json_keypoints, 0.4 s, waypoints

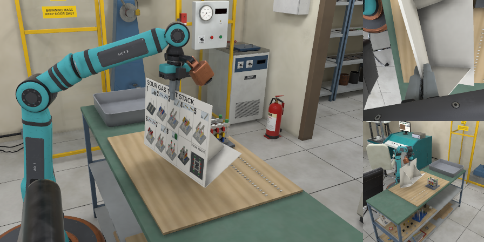R 568 241 355, -3 -7 -100, 51 86 -7, 3. Base. Camera 1065 -829 758, -37 84 -39, 92 40 1
{"arm": {"points": [571.7, 249.2, 474.8, 562.3, 231.5, 356.0, 573.9, 251.0, 354.3]}, "base": [0.0, 0.0, 0.000]}

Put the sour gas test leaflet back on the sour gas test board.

{"arm": {"points": [493.0, 284.1, 453.5, 485.8, 276.0, 333.6, 499.6, 291.0, 333.5]}, "base": [0.1, -0.1, 0.000]}
